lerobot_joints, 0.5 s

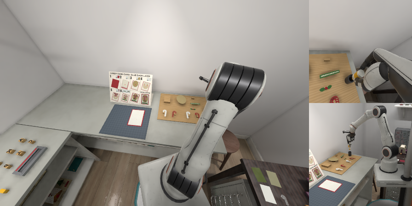R joints 48 19 103 -38 31 37, 475 -498 958, -1 2 -100, 35 -94 -2, 12, tips 21 44 176, 22 90 178, 9 64 89, -14 61 80, -31 59 72. Torso joints 498. Base. Camera 18 131 1566, 66 -20 -72, -29 -96 0
{"j1.pos": 47.5, "j2.pos": 19.1, "j3.pos": 103.3, "j4.pos": -37.6, "j5.pos": 31.3, "j6.pos": 37.0, "grip.pos": 9, "thumb_x.pos": 20.8, "thumb_y.pos": 43.8, "thumb_z.pos": 176.0, "index_x.pos": 21.6, "index_y.pos": 89.8, "index_z.pos": 177.7, "middle_x.pos": 9.2, "middle_y.pos": 64.3, "middle_z.pos": 88.9, "ring_x.pos": -14.1, "ring_y.pos": 61.3, "ring_z.pos": 79.6, "little_x.pos": -31.0, "little_y.pos": 59.0, "little_z.pos": 72.4, "t1.pos": 498.4, "forward.pos": 0.0, "left.pos": 0.0, "turn_left.pos": 0.0}

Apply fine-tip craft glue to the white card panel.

{"j1.pos": 48.4, "j2.pos": 24.6, "j3.pos": 104.9, "j4.pos": -45.8, "j5.pos": 23.3, "j6.pos": 49.6, "grip.pos": 0, "thumb_x.pos": 21.7, "thumb_y.pos": 50.8, "thumb_z.pos": 174.5, "index_x.pos": 22.5, "index_y.pos": 81.7, "index_z.pos": 175.6, "middle_x.pos": 9.1, "middle_y.pos": 63.5, "middle_z.pos": 89.7, "ring_x.pos": -14.5, "ring_y.pos": 61.0, "ring_z.pos": 79.6, "little_x.pos": -30.3, "little_y.pos": 58.8, "little_z.pos": 73.0, "t1.pos": 498.5, "forward.pos": -0.2, "left.pos": -0.1, "turn_left.pos": 0.0}
